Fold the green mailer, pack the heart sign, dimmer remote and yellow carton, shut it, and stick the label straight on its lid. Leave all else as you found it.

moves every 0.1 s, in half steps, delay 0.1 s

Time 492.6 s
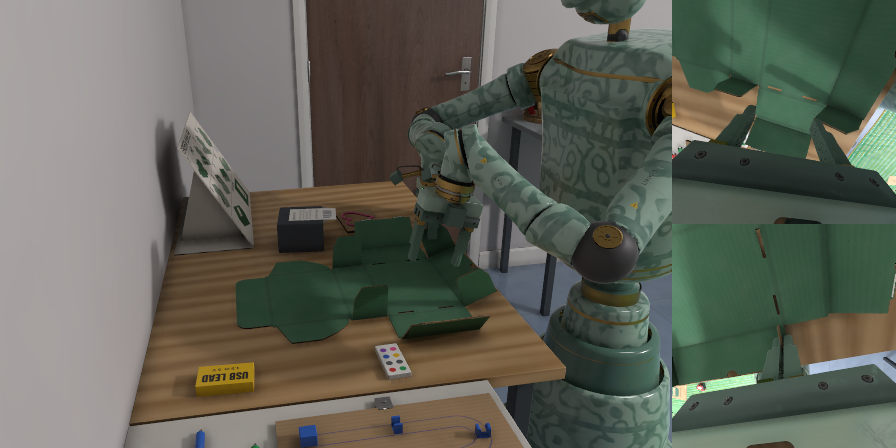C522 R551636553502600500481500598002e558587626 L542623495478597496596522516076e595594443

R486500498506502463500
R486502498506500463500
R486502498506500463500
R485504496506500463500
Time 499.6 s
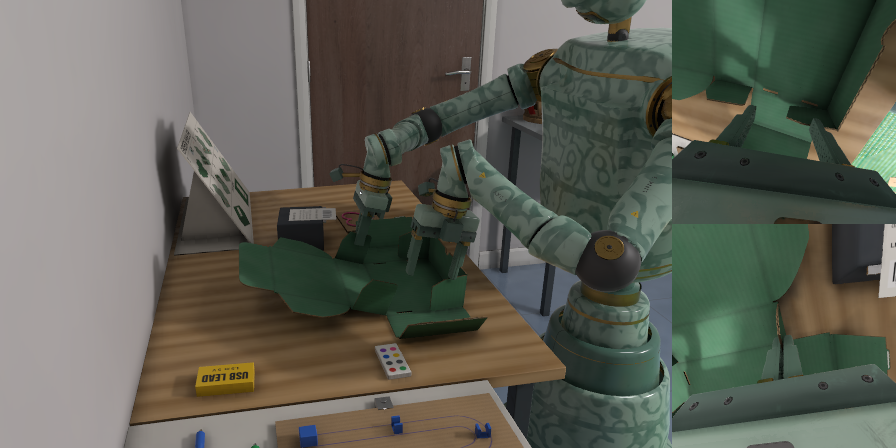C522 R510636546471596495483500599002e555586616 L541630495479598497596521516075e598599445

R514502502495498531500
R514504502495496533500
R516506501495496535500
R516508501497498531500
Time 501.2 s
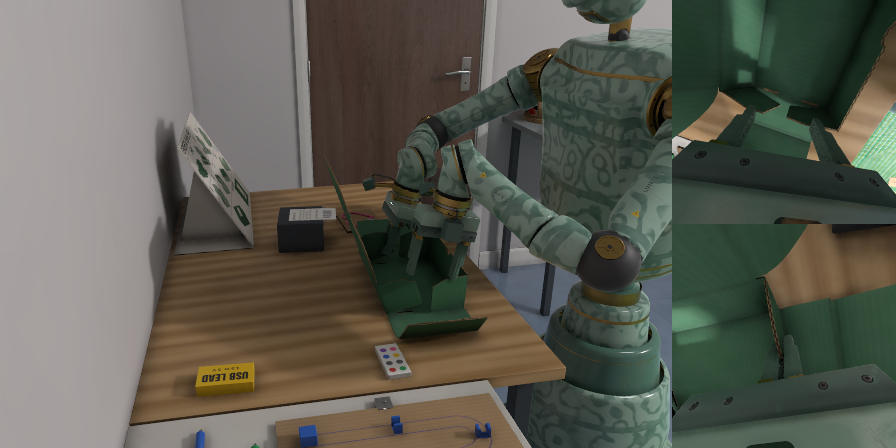C522 R525644549472596494483501599003e559592622 L541630495479598497596522516075e598599445

R506526501502498500500 L500512500500500500500
R506526501501498506500 L500516500501500492500
R504524499501498506500 L498520500503500479500
R502520500502498502500 L498524500504500473500
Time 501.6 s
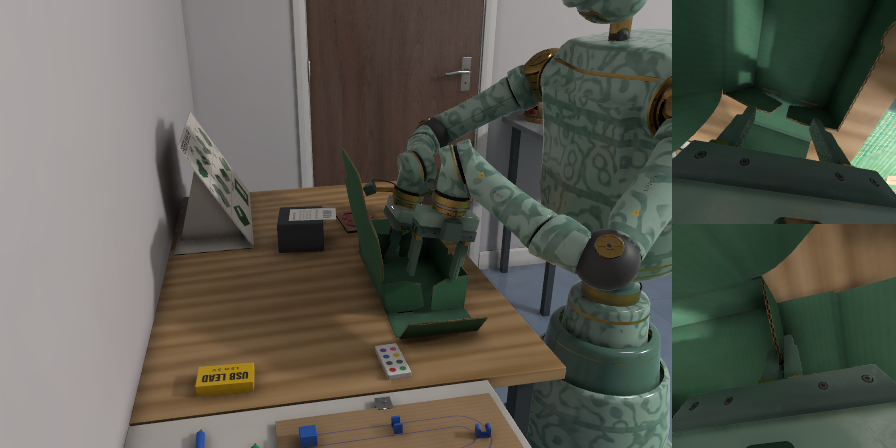C522 R527646549471595494483501598003e560593623 L541630495482598497597518516075e597598445

L498526500506500473500
L500522502503500483500
L501520504
R498510500501500496500
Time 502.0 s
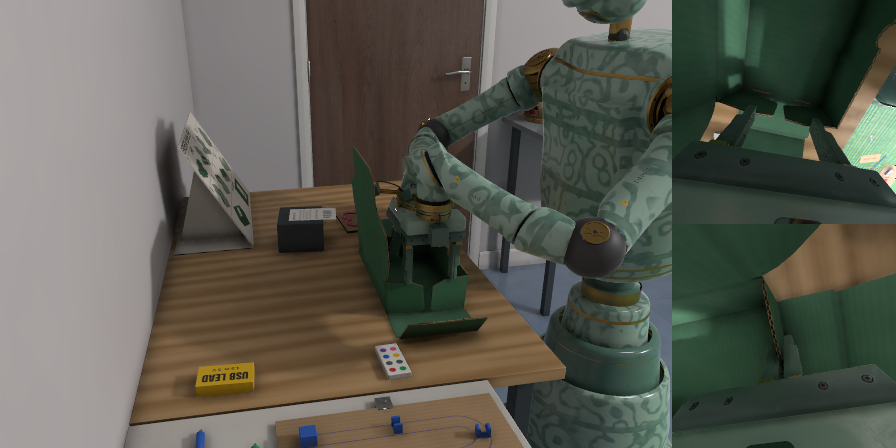C522 R527647549468595494482500598003e561594623 L541632495500600500599500516075e592594447

hold
L500520502
hold
hold
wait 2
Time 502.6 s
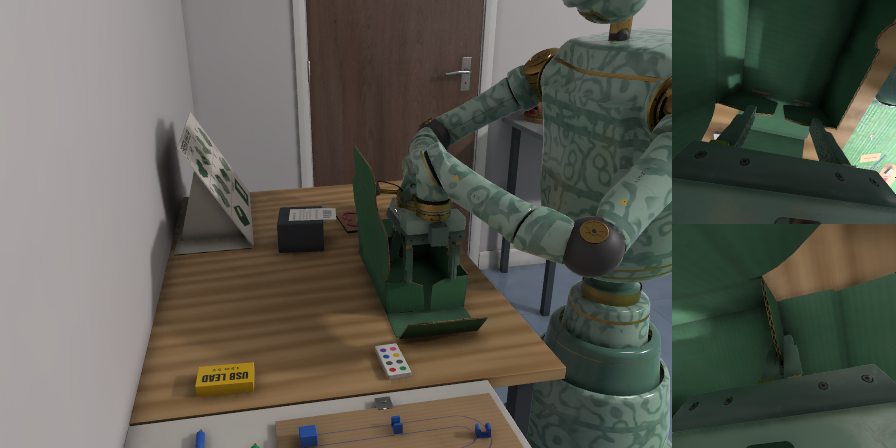C522 R527647549468595494482500598002e561594623 L541632495500600500599500516075e592594447

hold
R498502500500500500500
hold
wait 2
R498502498500500500529
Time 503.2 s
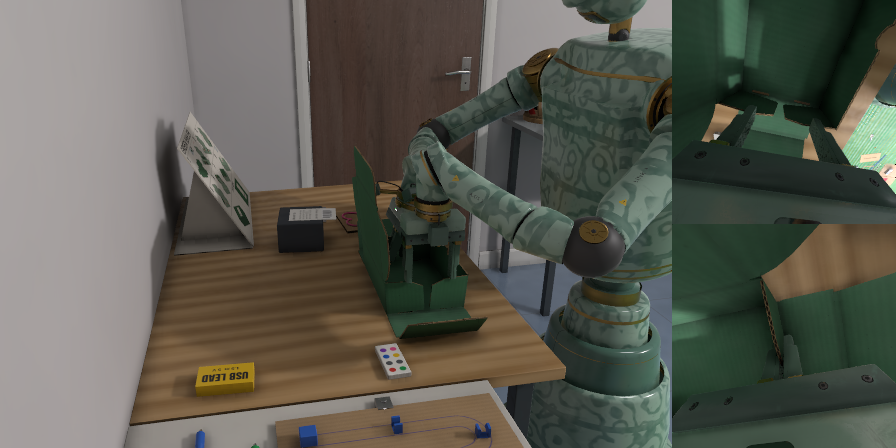C522 R527647549468594494482501598002e561594623 L541632496500600500599500516075e592594447

hold
hold
hold
R498488500501500494500
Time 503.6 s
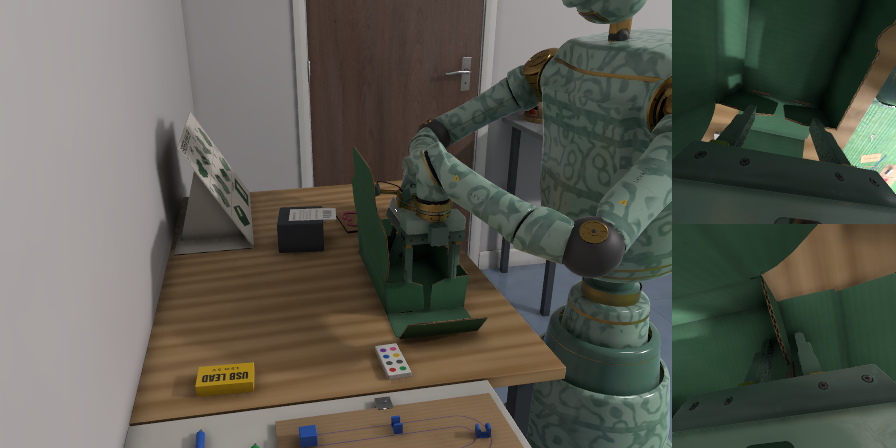C522 R527647549468594494483501598031e561594623 L541632496499600500599501516075e592594447

R500456502504500485500
R502428500503500481500 L500520502
R502416500503500481500 L501522506
R502422516503500479500 L500522510
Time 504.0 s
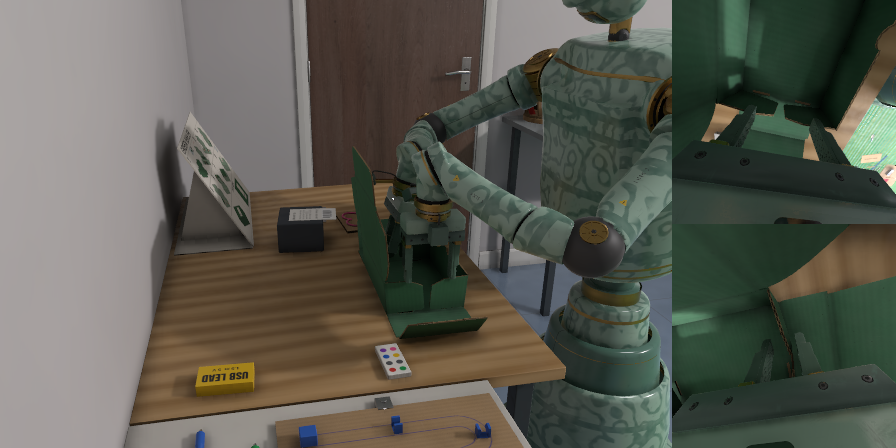C522 R528638549476597495482500598031e558589622 L541632496499600500599501516075e592595447

R500448555504500473500 L500524514
R495476586504500473500 L500524514
R489494599501500482500 L500526514
R485504599498500488500 L500526510
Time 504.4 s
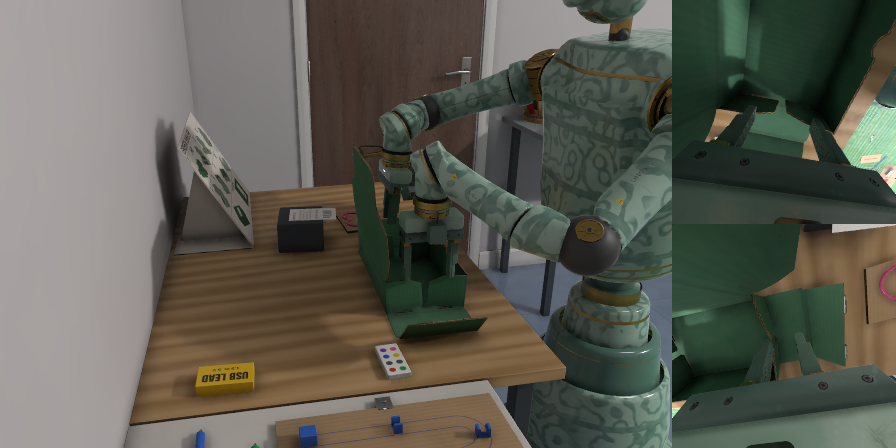C522 R528627560493600498482500598031e556579629 L540632498499600500599501515075e591594449

R485508599497500492500
R483510600497500494500 L500524502
R485512598497500494500e544502560
R487522583497500496500
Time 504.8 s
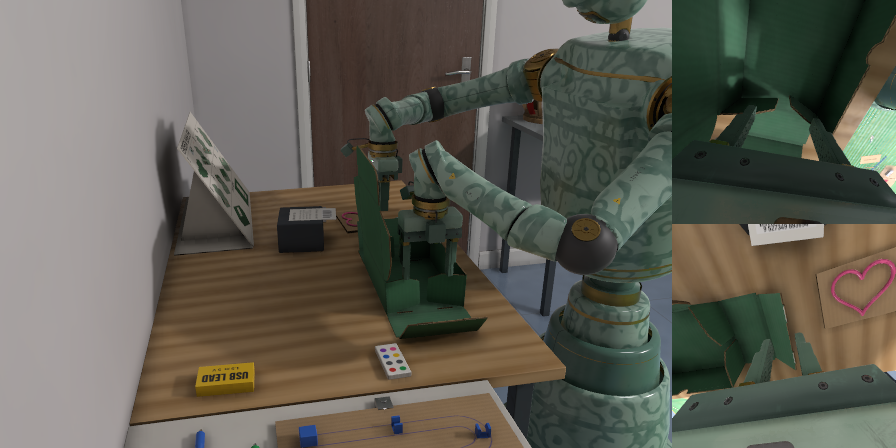C522 R525628582499600496482504598031e564577646 L540632499499600500599501515075e591595450

R492544550498500498500
R495562519
R496568503500500498500
R498558498
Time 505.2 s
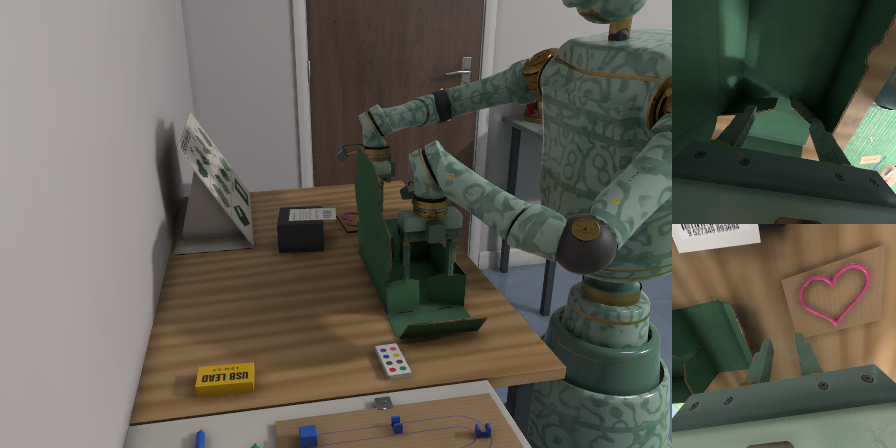C522 R523637595501600494482506598031e571581652 L540633500499600500599501515075e591595450

R498530498
hold
hold
hold
hold
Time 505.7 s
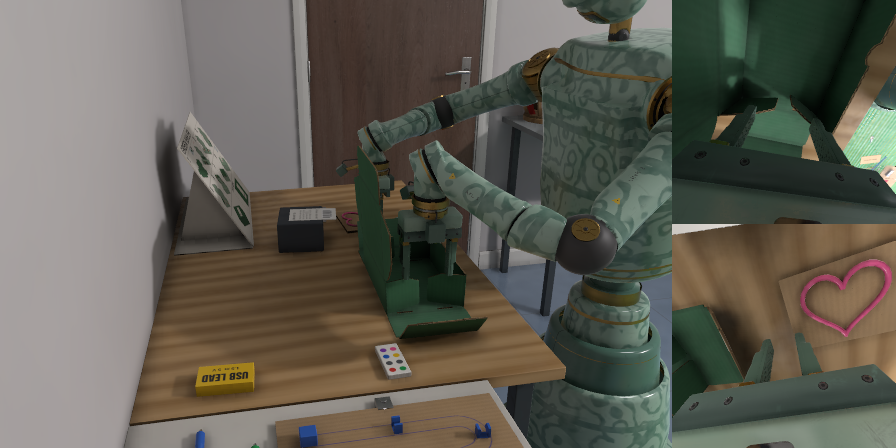C522 R523644594502600494482507598031e571584651 L540633500499600500599501515075e591595450

R498502498
R496502499
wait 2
R504510475498500500523
R511518454496502501500
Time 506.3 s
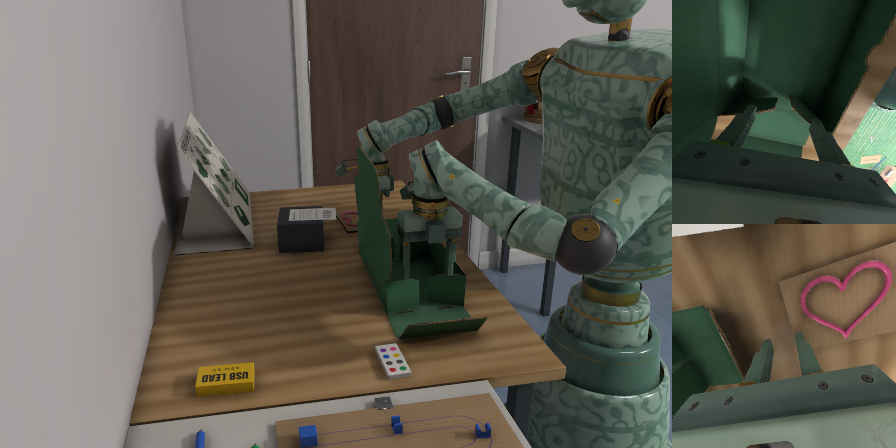C522 R523644594502600494482507598031e571584651 L540633500499600500599501515075e591595450

R514516445
R512510446494500499500
R507502452483500497500
R506492459473500494500
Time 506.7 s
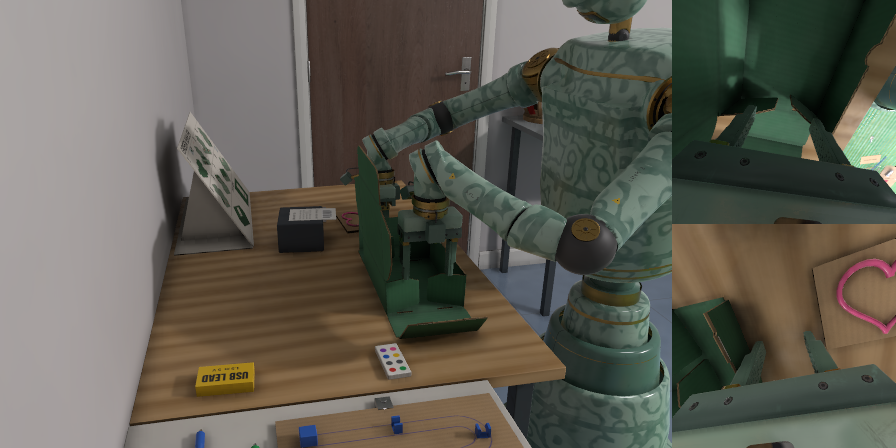C522 R526647584502599490483510598054e569588646 L540633500499600500599501515075e591595450

R503486467465500493500
R502482473456500493500
R503478469454500493500
R504474461455500495500
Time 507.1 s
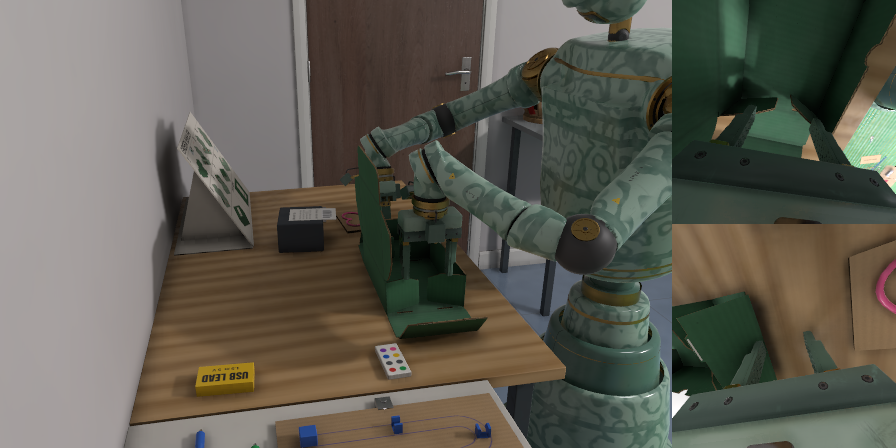C522 R527644577507594465484535592054e573589649 L540633500499600500599501515075e591595450

R506472450459500494500
R507472444465498493500
R509474442475498494500
R509480440483500497500
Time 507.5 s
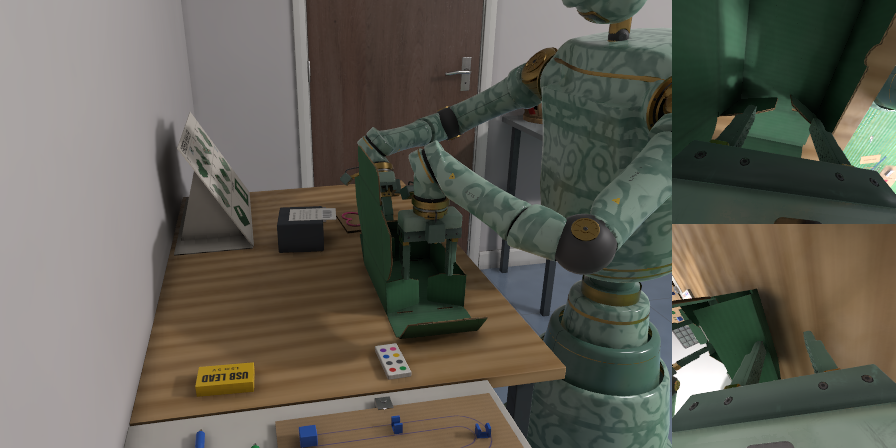C522 R528637567511578439486562577054e576592650 L540633500499600500599501515075e591595450

R509488440490500498500
R509494440
R509498444502498500500
R508498450506498501500
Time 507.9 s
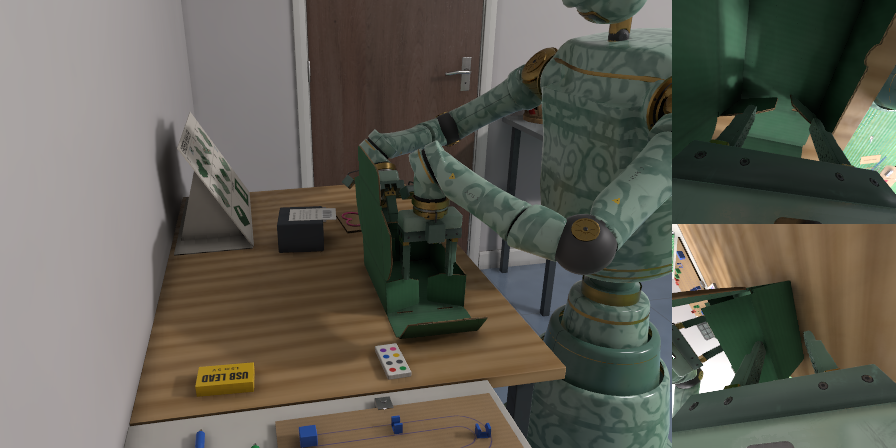C522 R531634555512572432488569571054e574595645 L540633500499600500599501515075e591595450

R505500469506500501500
R500502488
R498502498
hold
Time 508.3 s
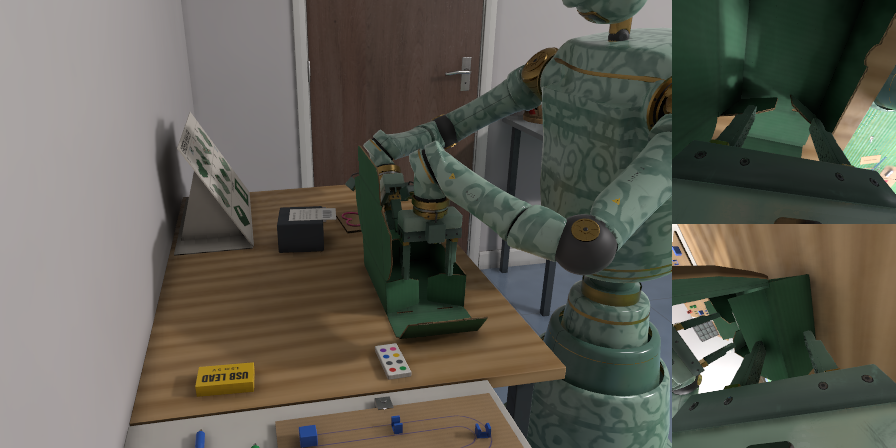C522 R532633548511574434487567573054e571596641 L540633500499600500599501515075e591595450

hold
R498502498500500500476
hold
R498504500502500500500
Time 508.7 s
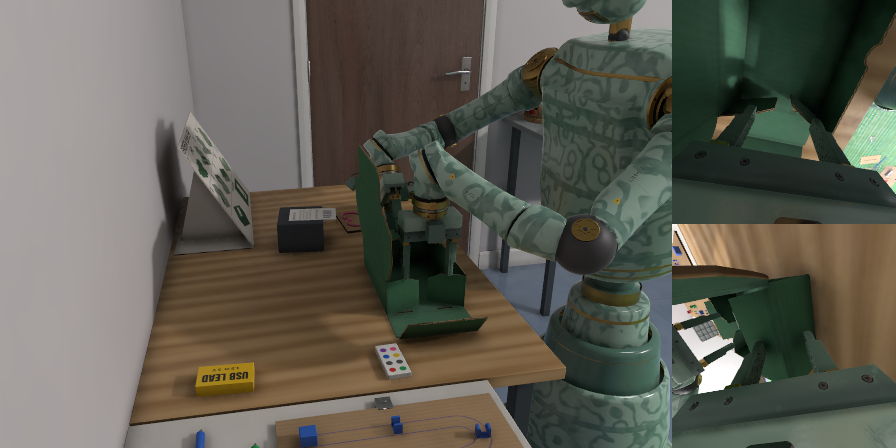C522 R532633548511574434487567573040e571596641 L540633500499600500599501515075e591595450

hold
R497504496510500500500
R499506492531500503500
R498508490546502511500e459476460
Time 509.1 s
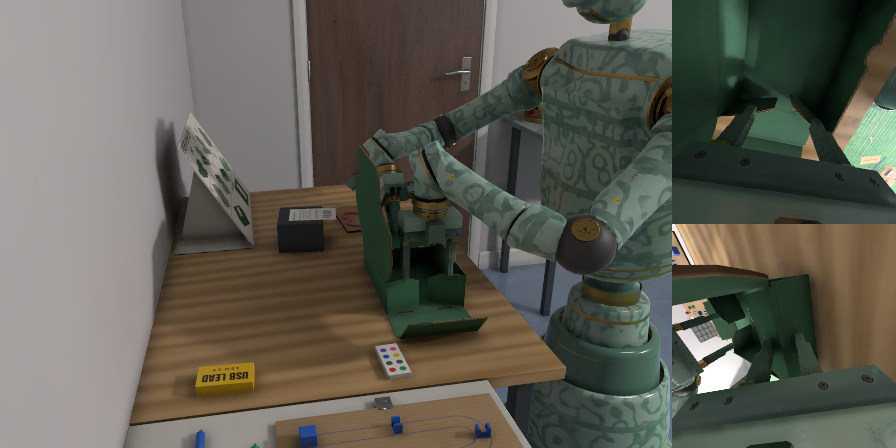C522 R532633548511576436487565575031e570595640 L540633500499600500599501515075e591595450

R497514492550506521500
R495520495543510532500
R493526497538510539500
R492530501533510543500
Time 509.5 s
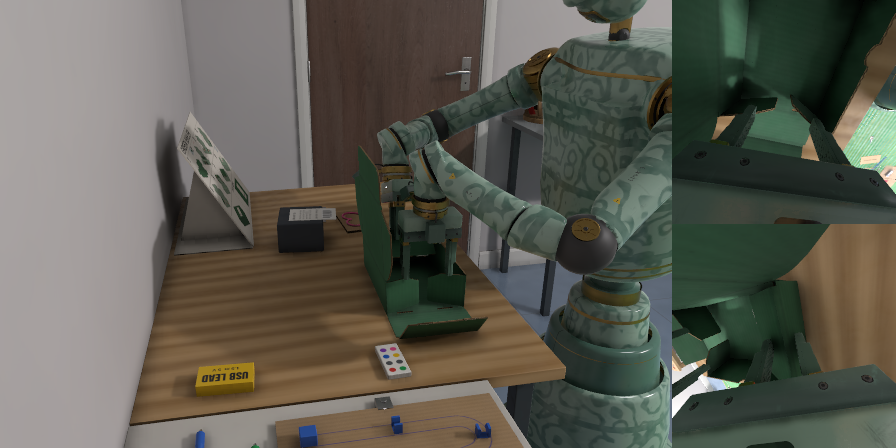C522 R532635547495594465483533593031e563590633 L540633500499600500599501515075e591595450

R488530504527508546500
R485532508522506549500
R483534511516504552500
R488530512511502543500
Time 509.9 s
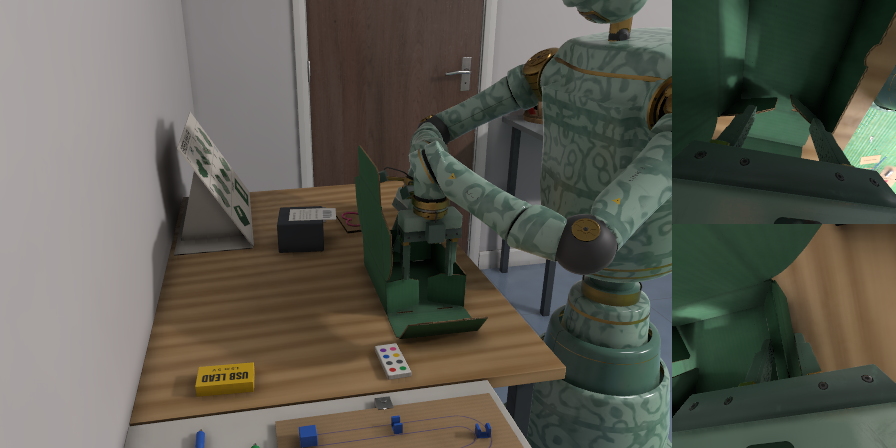C522 R530641548460591486483508598031e562594627 L540633500499600500599501515075e591595450

R493520509506500523500
R495510507
hold
hold
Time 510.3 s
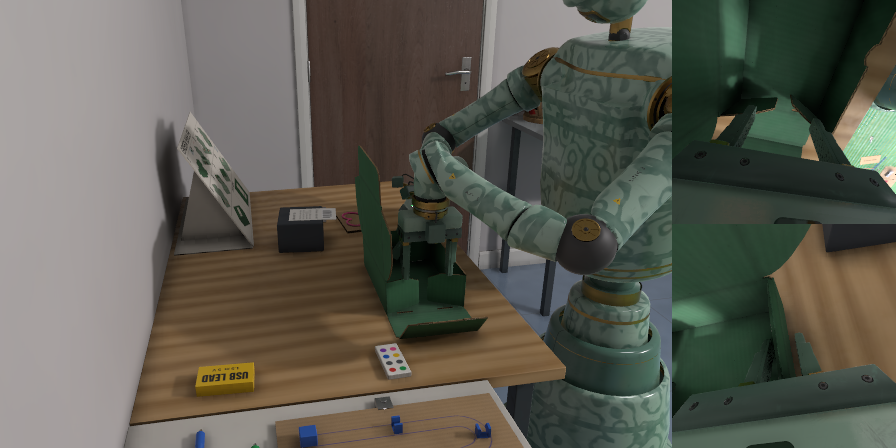C522 R528643549442581489483501598031e565598627 L540633500499600501599501515075e591595450

R497510507502500500477
hold
hold
R497510505
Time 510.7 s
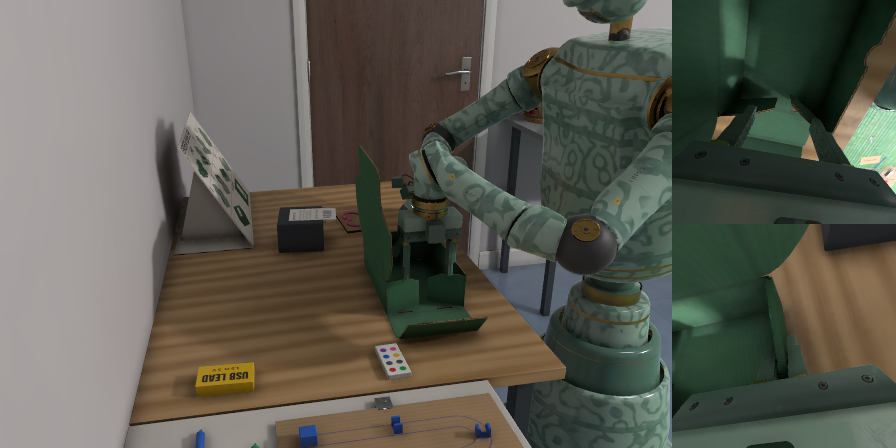C522 R528644549443581490483500599010e565598627 L540633500499600501599501515075e591595450

R496514503
R496520503500498500497
R497526505
R497530505
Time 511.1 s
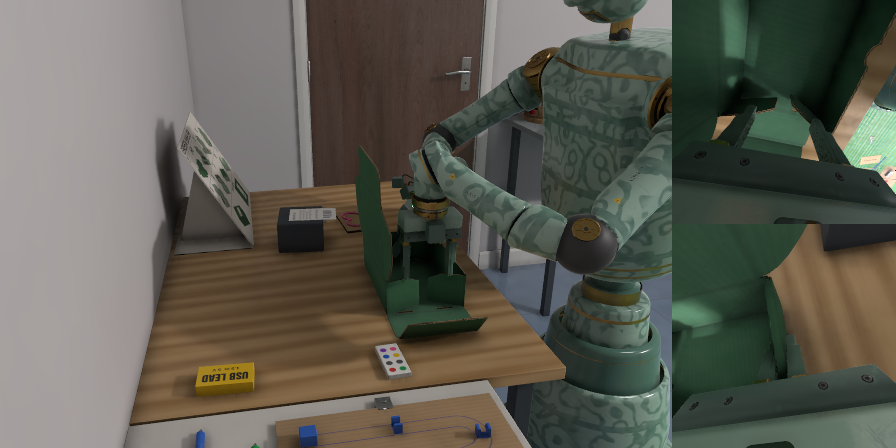C522 R528644549442581490484501599009e565598627 L540633500499600500599501515075e591595451

R496532503
hold
R496532503
hold
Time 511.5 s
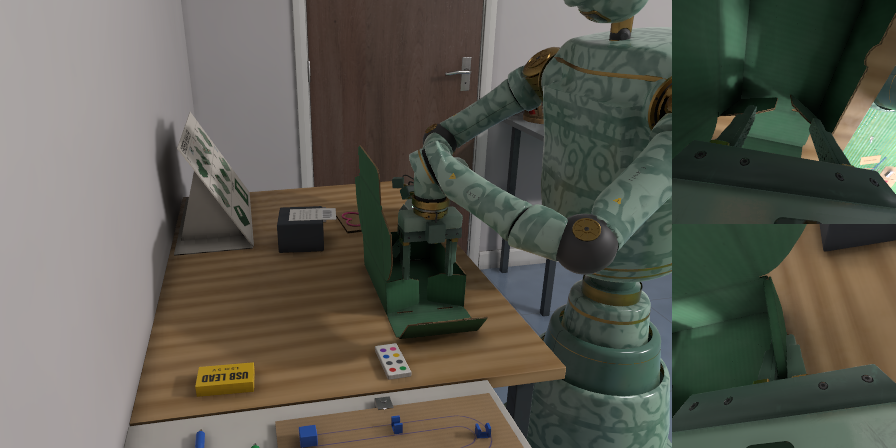C522 R528644549442581490484500599009e566598627 L540633500499600500599501516075e591595451

hold
hold
hold
hold
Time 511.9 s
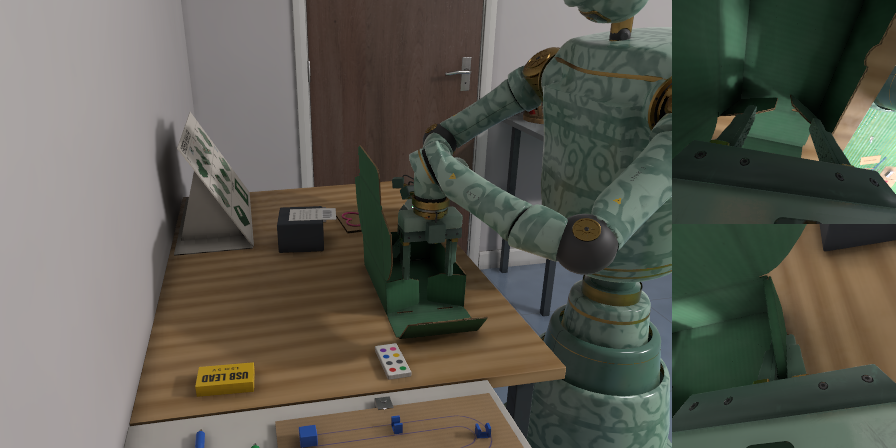C522 R528644549442581490484500599009e566599627 L540633500499600500599501516075e591595451

R496532503
hold
hold
hold
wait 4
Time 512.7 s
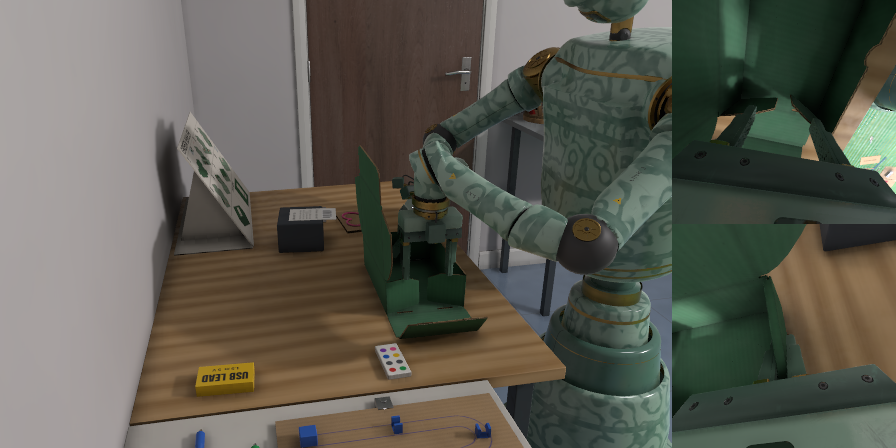C522 R528644549442581490484500599009e566599627 L540633500499600501599501516075e591595451

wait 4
R496534503
hold
R496532503
hold
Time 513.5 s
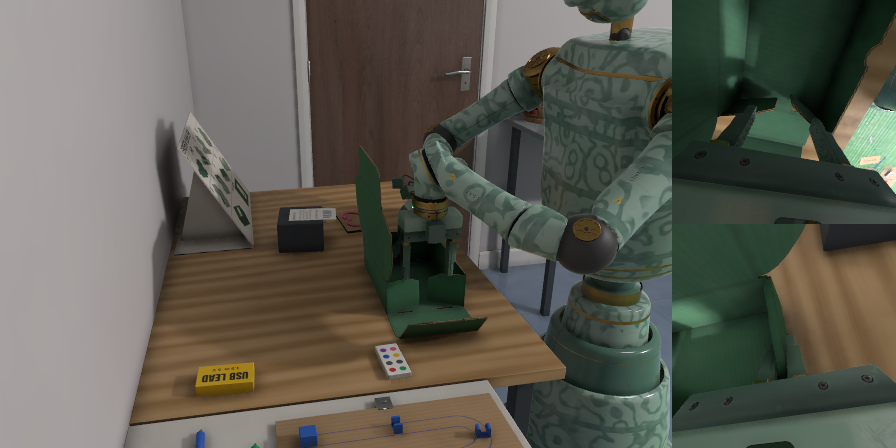C522 R528644549442581490484500599009e566599627 L540633500499600501599501516075e591595451

hold
R496532503502498498504
hold
hold
hold
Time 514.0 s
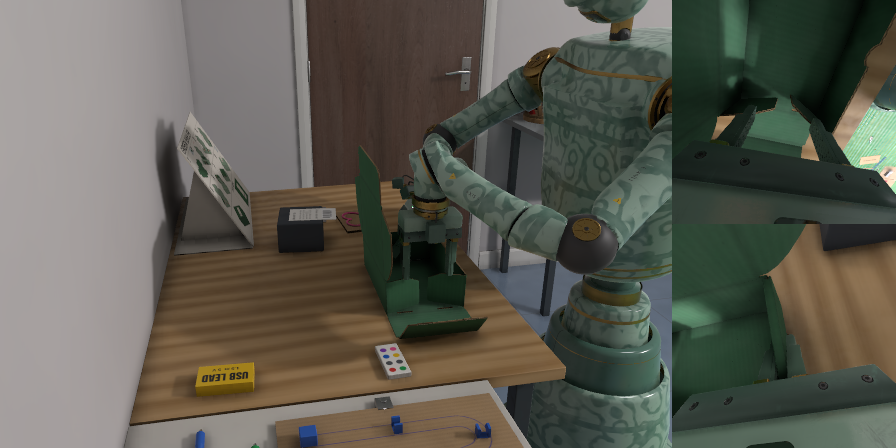C522 R528644549442581490484500599009e566599627 L540633500499600501599500516075e591595451

R496534503
hold
hold
hold
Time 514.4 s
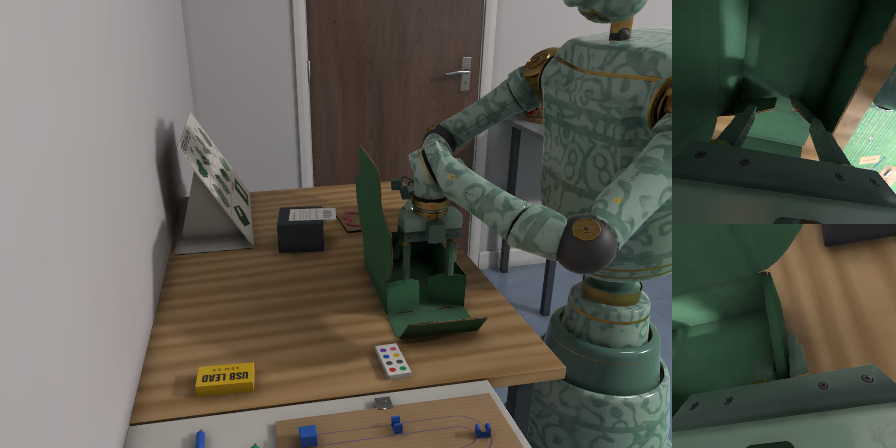C522 R529645549444582490484500599013e566599627 L540633500500600501599500516075e591595451

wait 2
R494526503
R492528503
R492530503
hold
R492530503
hold
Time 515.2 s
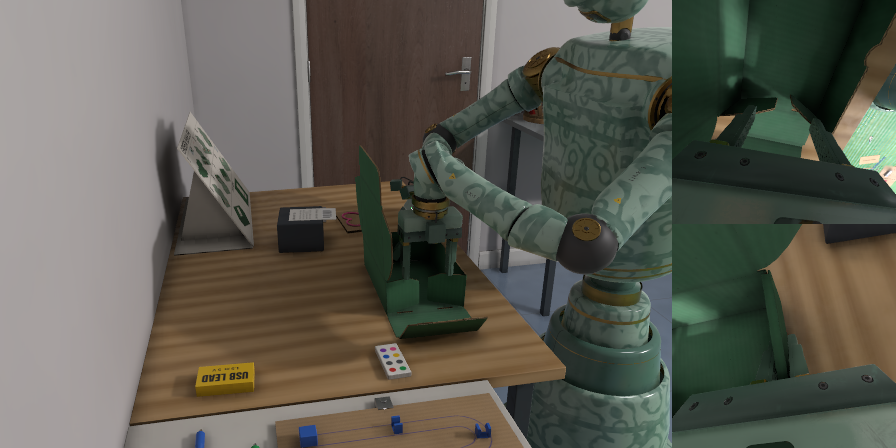C522 R529645549445583490483500599013e565598627 L540633500500600501599500516075e591595451

R492530503
hold
hold
hold
hold
hold
R492532503
R492534503
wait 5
R490536504500500510497
R490538504
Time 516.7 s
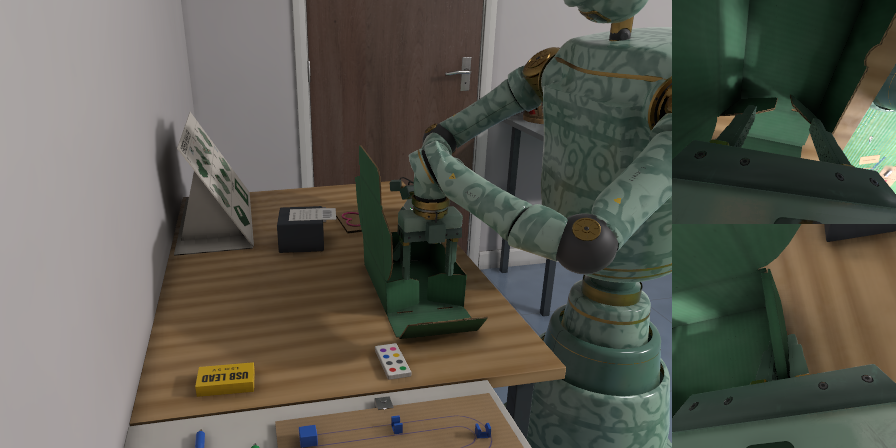C522 R529646549446583490483501599013e565598627 L540633500500600500599500516075e591595451

hold
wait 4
R492520503
R492504503
R492502503
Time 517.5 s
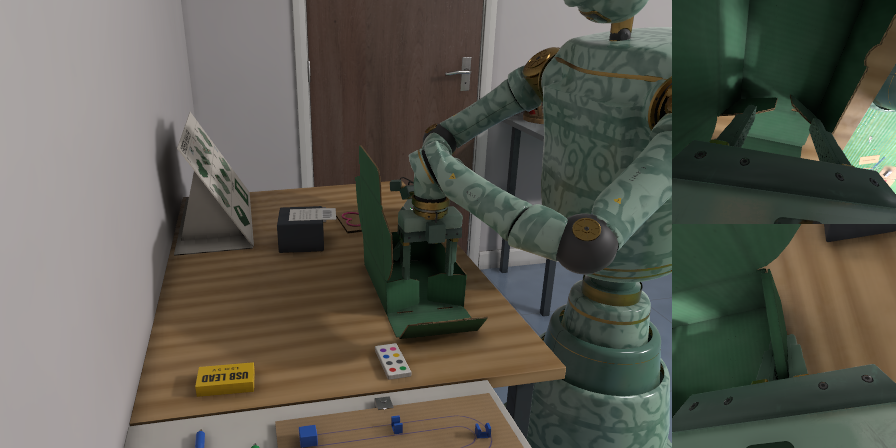C522 R529646549446583490483501599011e565599627 L540633500500600501599500516075e591595450

R492504501
hold
hold
R496510501500498502497
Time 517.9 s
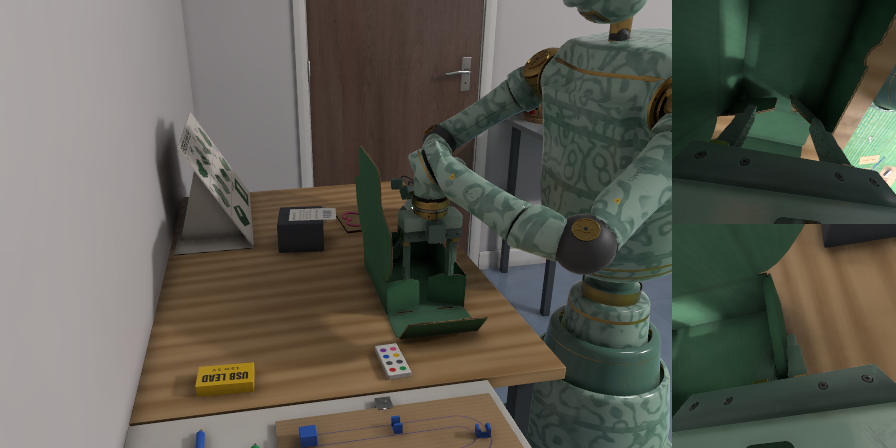C522 R529644549443582491484500599010e566599627 L540633500500600500599500516075e591595450

R496510503500498502500
R496510503500498502497
R496510503500498502497
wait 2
R496512503
R496518503
R496524503
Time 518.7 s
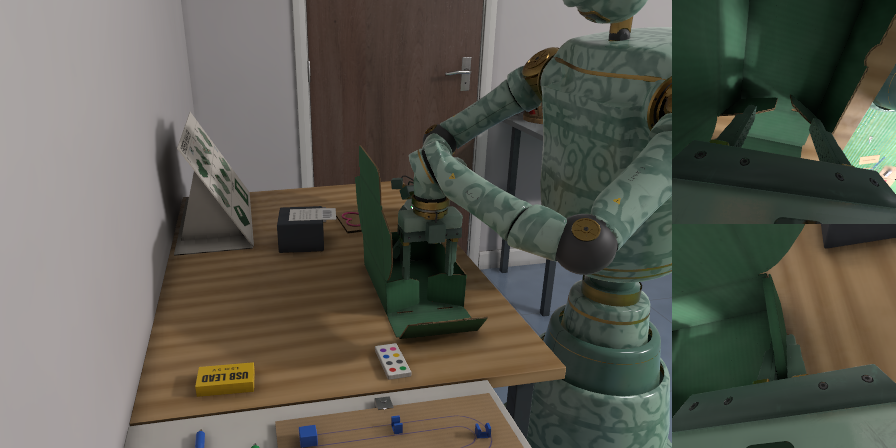C522 R529644549443582490484500599009e566599627 L540633500500600500599500516075e591595450

R496528503
R496530503
R496532503
hold
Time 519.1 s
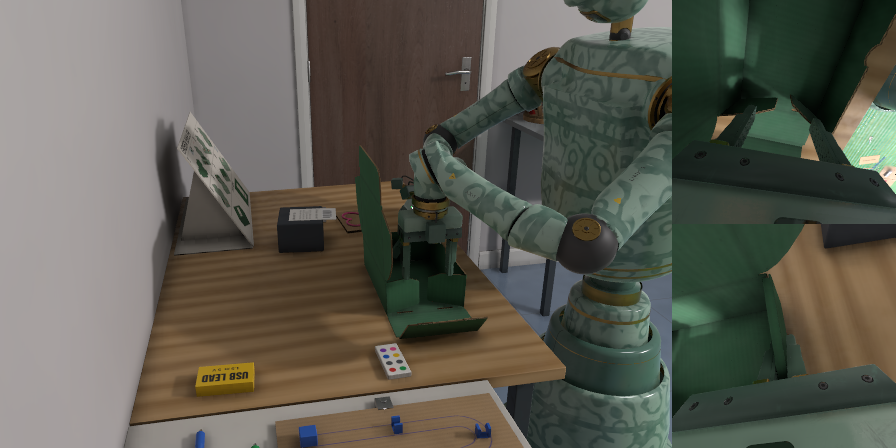C522 R529644549443582490484500599009e566599627 L540633500500600500599500516075e591595451

hold
hold
hold
R496532503
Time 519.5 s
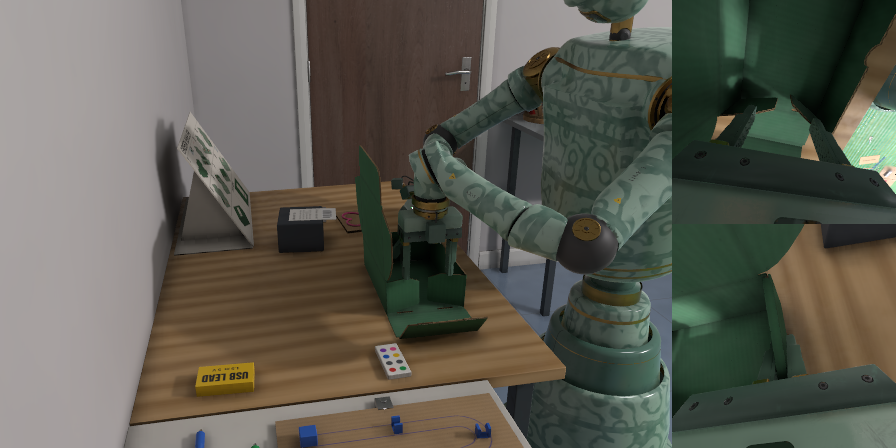C522 R528645549443582490484500599009e566599627 L540633500500600500599500516075e591595451

hold
hold
hold
hold
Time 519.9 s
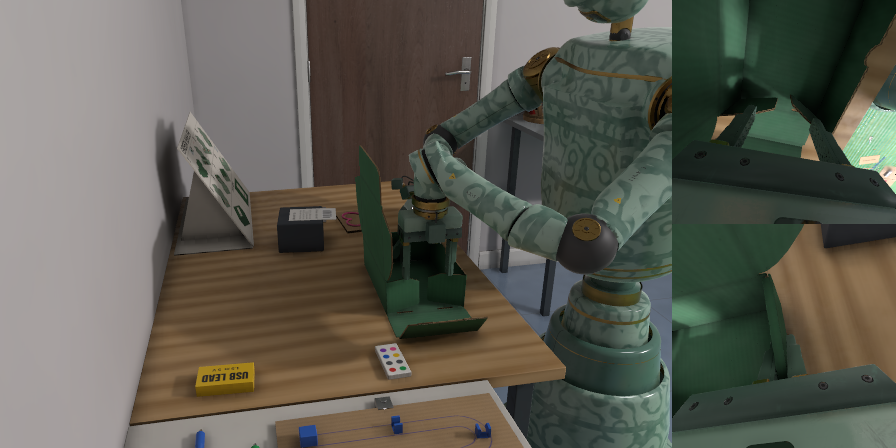C522 R528645549443582490484500599009e566599627 L540633500500600501599500516075e591595451

hold
hold
hold
R496532503
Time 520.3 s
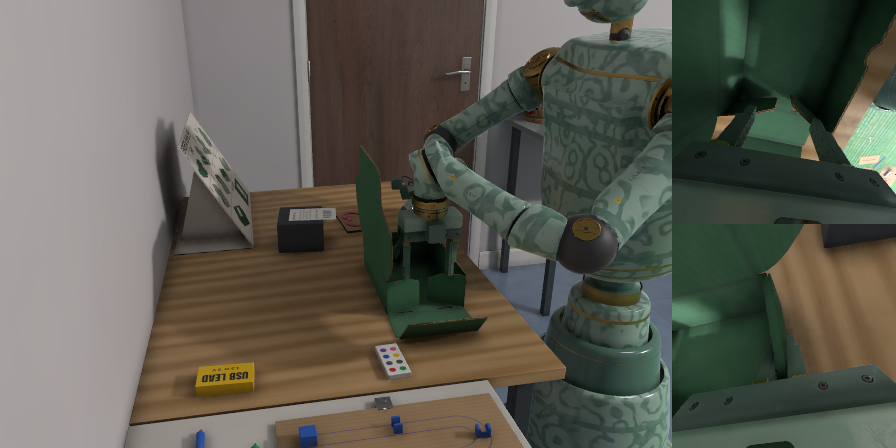C522 R528645549443582490484500599009e566599627 L540633500500600501599500516075e591595451

hold
hold
hold
hold
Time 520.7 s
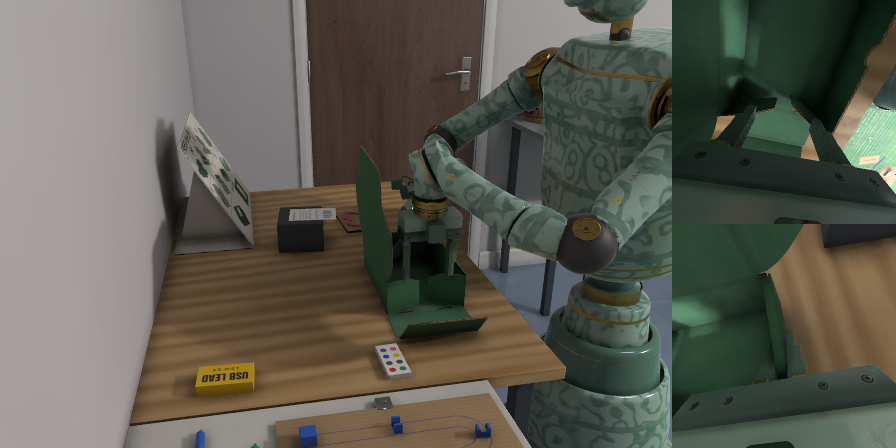C522 R528645549443582490484500599009e566599627 L540633500500600501599500516075e591595451

hold
hold
R496532503
hold
